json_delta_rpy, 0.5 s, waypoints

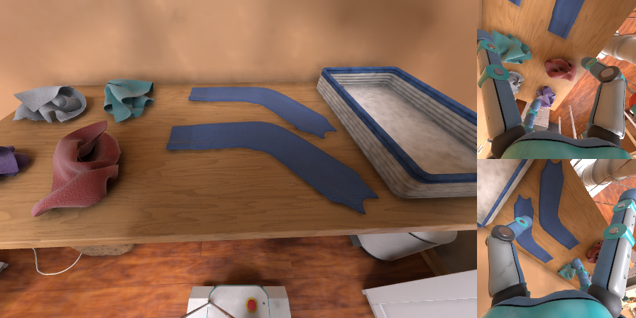R 371 -71 261, 0 0 -100, -8 100 0, 90, tips 0 -54 123, 96 0 109, 0 49 123, -96 0 109. L 394 192 253, 0 0 -100, -27 -96 0, 91, tips 0 55 124, 96 0 108, 0 -50 123, -96 0 108. Base. Head 0 48. Camera 155 0 234, 67 0 -74, 0 -100 0

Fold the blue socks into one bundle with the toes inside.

{"right": {"position": {"x": 23.2, "y": -18.1, "z": -23.4}, "rotation": {"roll": 0.0, "pitch": 0.1, "yaw": 5.0}, "grip": 0.48, "thumb": {"thumb_x": 0.0, "thumb_y": 14.5, "thumb_z": 0.0}, "index": {"index_x": -0.3, "index_y": 0.0, "index_z": 0.2}, "middle": {"middle_x": 0.0, "middle_y": -14.4, "middle_z": 0.0}, "ring": {"ring_x": 0.3, "ring_y": 0.0, "ring_z": 0.2}}, "left": {"position": {"x": 39.6, "y": -25.3, "z": -22.3}, "rotation": {"roll": -0.2, "pitch": -0.4, "yaw": -16.6}, "grip": 0.49, "thumb": {"thumb_x": 0.0, "thumb_y": -14.3, "thumb_z": 0.0}, "index": {"index_x": -0.8, "index_y": 0.0, "index_z": 0.1}, "middle": {"middle_x": 0.0, "middle_y": 14.4, "middle_z": 0.1}, "ring": {"ring_x": 0.8, "ring_y": 0.0, "ring_z": 0.1}}, "base": {"forward": -0.1, "left": 0.0, "turn_left": 0.0}, "head": {"pan": 0.1, "tilt": 0.0}}
